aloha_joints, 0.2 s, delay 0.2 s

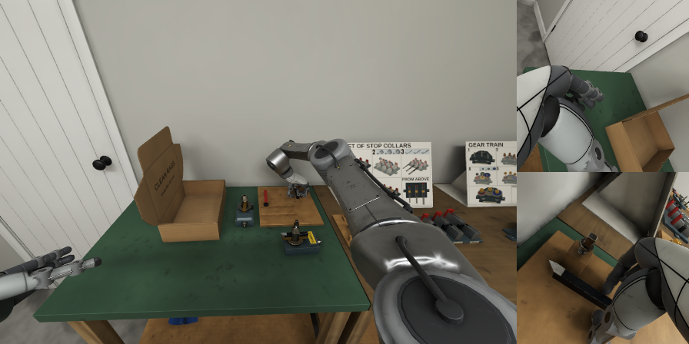R joints 77 59 -107 34 -91 85 -64, 643 -641 15, 0 0 -100, -56 -83 0, 12, tips 16 31 122, 18 71 123, 6 47 80, -11 44 71. L joints 35 43 -9 142 -137 90 -48, 519 90 258, 43 -86 -29, -77 -51 37, 104, tips 9 10 133, 25 -112 135, 6 -113 135, -11 -113 131. Torso joints 708. Base. Camera 130 -53 573, 72 -50 -48, -57 -82 0
[0.618, 0.743, -0.151, 2.486, -2.397, 1.569, -0.830, 1.00, 0.009, 0.010, 0.133, 0.025, -0.112, 0.135, 0.006, -0.113, 0.135, -0.011, -0.113, 0.131, 1.341, 1.038, -1.871, 0.602, -1.584, 1.488, -1.121, 0.12, 0.016, 0.031, 0.122, 0.018, 0.071, 0.123, 0.006, 0.047, 0.080, -0.011, 0.044, 0.071, 0.708, 0.000, 0.000, 0.000]

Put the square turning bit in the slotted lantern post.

[0.618, 0.743, -0.152, 2.484, -2.398, 1.568, -0.831, 1.00, 0.009, 0.010, 0.133, 0.025, -0.112, 0.135, 0.006, -0.113, 0.135, -0.011, -0.113, 0.131, 1.339, 1.034, -1.870, 0.595, -1.582, 1.486, -1.126, 0.02, 0.018, 0.038, 0.122, 0.019, 0.065, 0.124, 0.006, 0.047, 0.080, -0.011, 0.044, 0.071, 0.708, 0.000, 0.000, 0.000]
